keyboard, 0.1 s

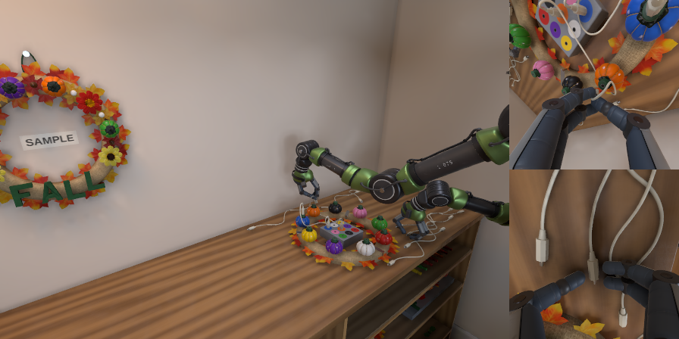R 623 630 967, -2 100 3, 56 3 -83, 22, tips 0 -20 129, 12 19 129, -12 19 131. L 252 497 1108, 46 88 10, -87 42 27, 0, tips 0 4 143, 12 -6 147, -12 1 144. Base. Camera 630, -1 31 95, 100 3 0

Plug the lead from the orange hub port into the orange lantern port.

R> x5 thumb 0 4 0 index 0 -4 -1 middle 0 -4 0 L> f1 s1 thumb 0 -1 0
